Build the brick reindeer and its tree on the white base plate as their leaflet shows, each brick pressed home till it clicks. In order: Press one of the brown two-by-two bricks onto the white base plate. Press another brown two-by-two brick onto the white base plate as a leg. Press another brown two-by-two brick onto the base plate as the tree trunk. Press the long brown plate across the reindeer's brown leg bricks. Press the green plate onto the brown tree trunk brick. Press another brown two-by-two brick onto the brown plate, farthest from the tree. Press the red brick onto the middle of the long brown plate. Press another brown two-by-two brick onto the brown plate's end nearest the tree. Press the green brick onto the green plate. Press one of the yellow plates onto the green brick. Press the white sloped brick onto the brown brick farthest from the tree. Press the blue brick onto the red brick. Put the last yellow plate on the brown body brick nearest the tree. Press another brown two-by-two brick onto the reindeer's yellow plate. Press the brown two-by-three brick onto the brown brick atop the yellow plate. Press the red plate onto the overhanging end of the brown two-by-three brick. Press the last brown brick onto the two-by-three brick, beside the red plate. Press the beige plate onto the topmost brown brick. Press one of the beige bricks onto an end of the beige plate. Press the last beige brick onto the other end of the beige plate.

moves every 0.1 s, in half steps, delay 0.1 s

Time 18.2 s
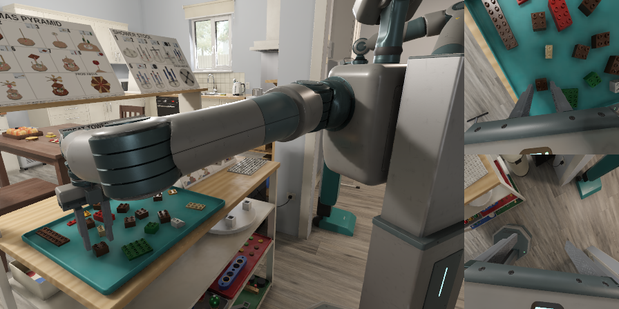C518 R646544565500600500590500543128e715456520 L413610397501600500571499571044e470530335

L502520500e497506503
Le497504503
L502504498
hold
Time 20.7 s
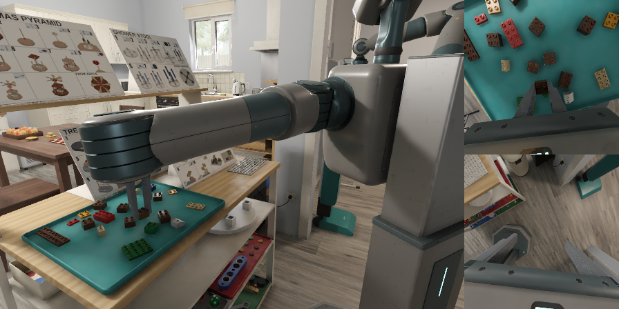C518 R646544565500600500590500543128e715457520 L436604430500600500566501575031e457527350

L590500620500492498500
L590500620500492498500
L590500620500494500500
L590500620502494500500
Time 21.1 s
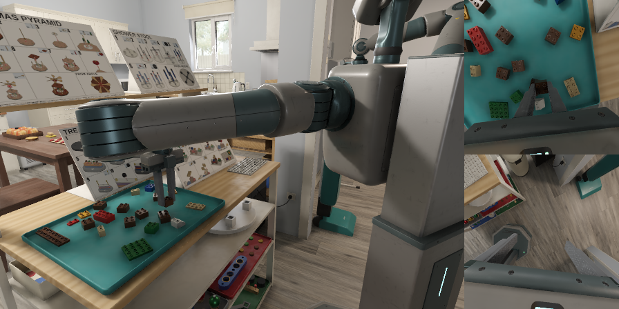C518 R646544565500600500590500543128e715457520 L448605447500600499563501578031e450525363

Re500500502 L588500620502494500500e454480645
L588500620502492498500
L588498620502492498500
L588500620502492498500
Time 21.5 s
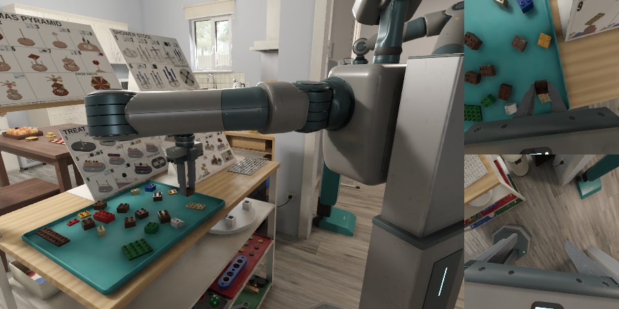C518 R646544565500600500590500543128e715456520 L464605469500600500559500580031e440521392

L590500620
L590500620502494500500e499484670
L590500620500494500500
L588500620500492500500
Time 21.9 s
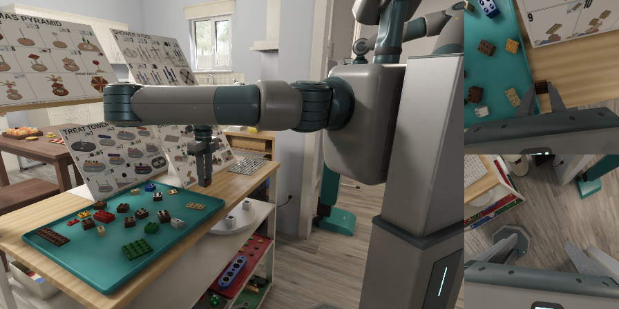C518 R646544565500600500590500543128e715456520 L476605486500600500557500582031e439520412

L588500620500492498500
L588500620502492498500
L588500620502494498500e547500650
Re495498503 L588498620502494500500e554498645
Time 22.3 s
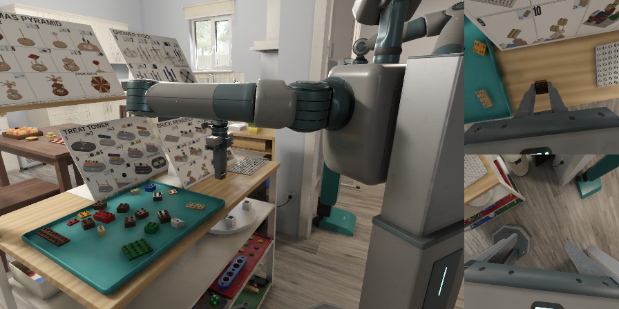C518 R646544566500600500590500543128e716456520 L490606505500600499553501585031e442519438

L588500620502494500500e563498643
L588498620502492500500
L585502615502492500500
L581500608502494498500
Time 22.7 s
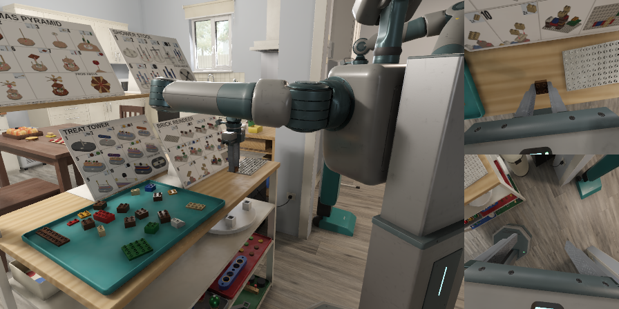C518 R646544566500600500590500543128e715456520 L504606525500600499550501587031e452518461

L570504593502494498500
L557508576
L536520549
L521528525
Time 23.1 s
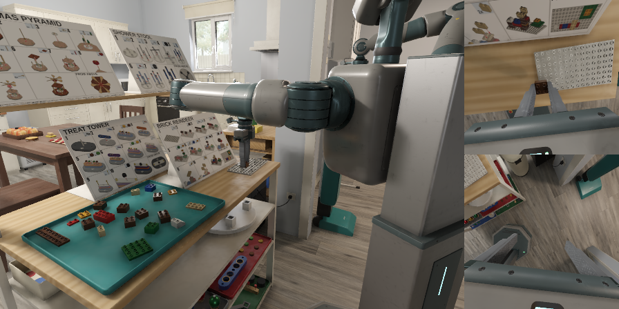C518 R646545566500600500590500543128e716456520 L516607541500600499547501588031e463520478

L507524508e511512515
hold
hold
hold
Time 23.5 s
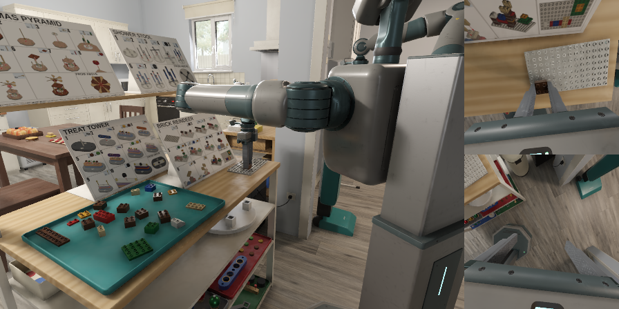C518 R646544566500600500590500543128e716456520 L518611545500600500547500588031e465523481

hold
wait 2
L497500495
hold
hold
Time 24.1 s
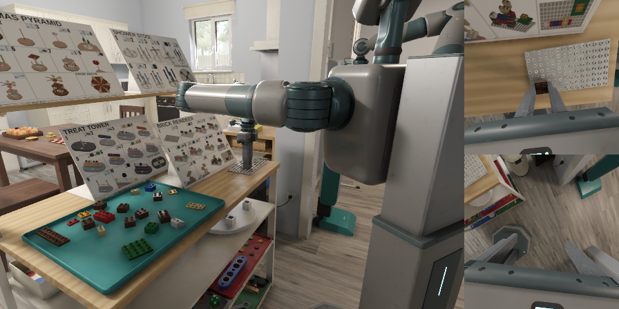C518 R646544566500600500590500543128e716456520 L518611545500600500547500588031e465522481

hold
L498498498
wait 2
L501504496
L503508497
L503512495
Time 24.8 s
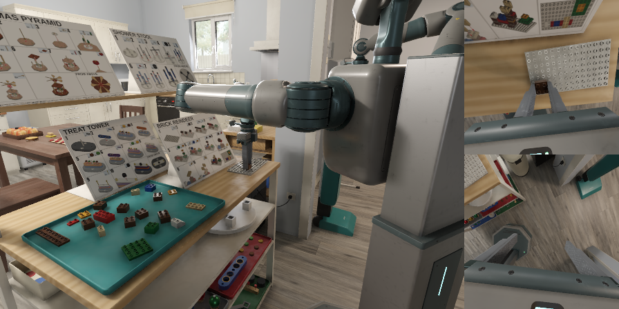C518 R646544566500600500590500543128e716456520 L518611545500600500547500588031e465523481

L503510497
L501508496
L500508498
L498512498
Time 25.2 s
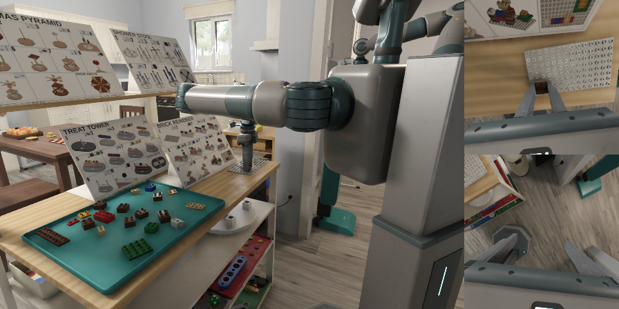C518 R646544566500600500590500543128e716456520 L518613544500600500547500588031e465524481

L498516498
L498520498
L498524498
L498522498
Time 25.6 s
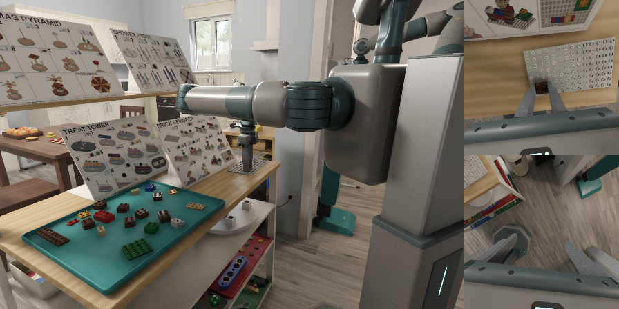C518 R647544565500600500590500543128e716456520 L518614544500600500547500588031e465525481

L498518498
L498508498
L498500498
L498496498
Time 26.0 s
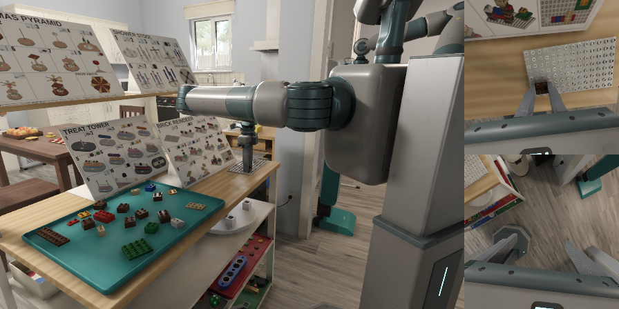C518 R647544565500600500590500543128e715456520 L518615544500600500547500588031e466525481

L498494498
hold
hold
hold
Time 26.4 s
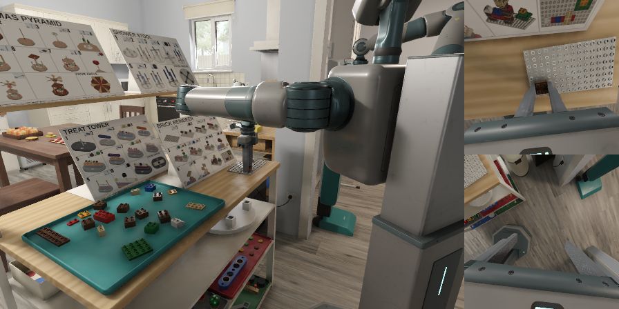C518 R646545566500600500590500543128e716456520 L518614544500600500547500588031e465525481

hold
L500496498502498500500
hold
hold
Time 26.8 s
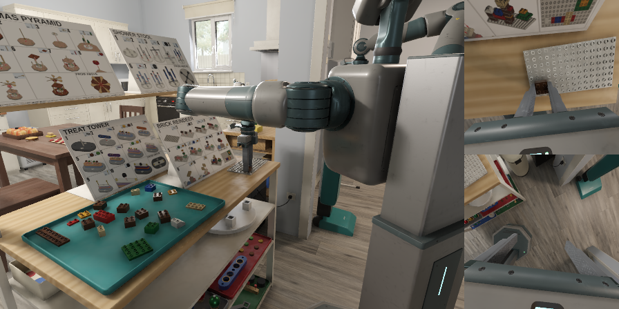C518 R646544566500600500590500543128e716456520 L518614544500600500546500589031e465525481

L498498498
hold
L498498498500500500513
hold
hold
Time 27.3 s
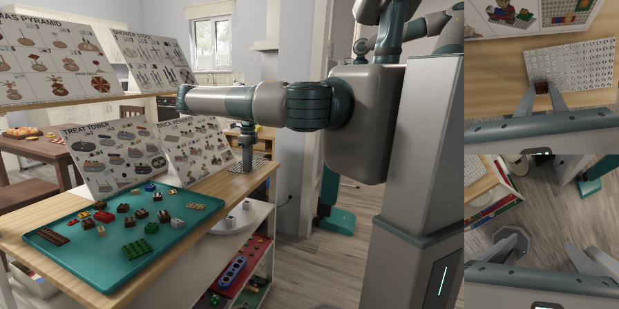C518 R646544566500600500590500543128e716456520 L518614544500600500546500589044e465525481

hold
L498486498
L499464496
L485450482
L461452455500496500500e461468453
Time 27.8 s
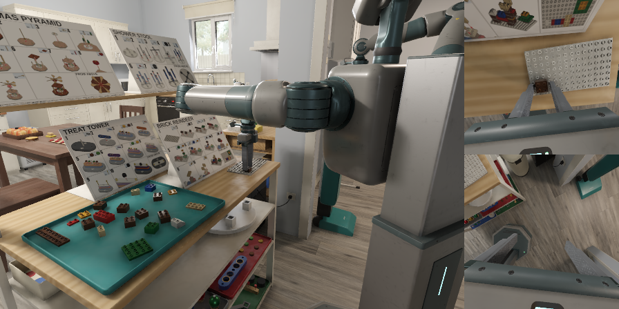C518 R646545566500600500590500543128e716456520 L518611544500600500546500589044e465524481

L432466426500492500500e441476424
L412480405500488500500e431482403
L405492393500486500500e428492388
L401496390500486500500e431496378
